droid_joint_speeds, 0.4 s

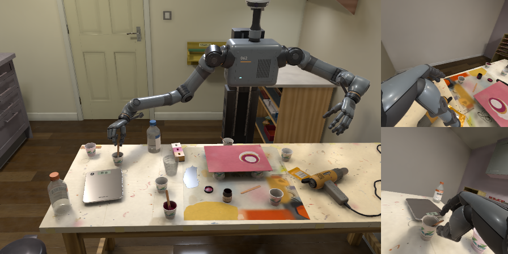R joints -13 29 52 82 74 -40 -28, 376 -744 854, 61 0 -80, 63 -61 48, 13, tips 17 26 123, 25 67 125, 6 44 75, -13 40 67. L joints 13 68 -4 116 91 -59 33, 558 245 1054, -10 -61 -79, -99 16 0, 96, tips 17 13 122, 29 -106 123, 6 -107 125, -18 -107 121. Torso joints 677. Base. Camera 1731 -465 1683, -88 6 -48, 6 100 1

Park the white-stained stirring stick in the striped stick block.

[0.02, 0.00, -0.01, -0.03, 0.00, 0.01, -0.02, 0.87, 0.000, 0.004, 0.001, 0.000, -0.004, 0.000, 0.000, 0.000, 0.000, 0.000, 0.000, 0.000, 0.00, 0.00, 0.00, 0.00, 0.00, 0.00, 0.00, 0.00, 0.000, 0.000, 0.000, 0.000, 0.000, 0.000, 0.000, 0.000, 0.000, 0.000, 0.000, 0.000, 0.000, 0.000, 0.000, 0.000]
